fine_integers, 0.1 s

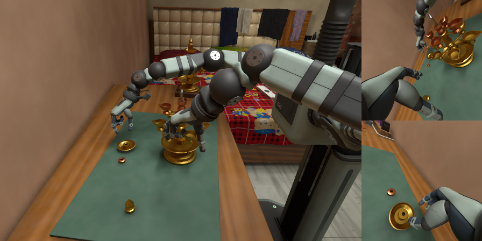R 709 -37 85, -11 23 -97, 92 40 -1, 22, tips 13 15 105, 12 63 105, 5 36 62, -8 34 55. L 482 221 213, 0 0 -100, -83 56 0, 81, tips 12 10 103, 20 -89 104, 5 -90 105, -8 -34 55. Base. Camera 508 693 547, -2 -87 -50, -100 1 2
70853,-3671,8462,-15958,-24334,-1953,2180,1281,1518,10456,1220,6294,10545,498,3622,6223,-807,3364,5531,48227,22106,21344,-14671,27774,-63,8060,1217,990,10338,2014,-8865,10448,505,-8970,10497,-816,-3404,5515,0,0,0

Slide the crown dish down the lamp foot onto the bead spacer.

70895,-3682,8536,-15959,-24342,-1962,2214,1271,1466,10454,1320,6494,10545,493,3641,6254,-809,3363,5541,48266,22124,21320,-14674,27780,-64,8060,1226,937,10349,1944,-8858,10441,494,-8970,10495,-814,-3394,5497,-2,2,1
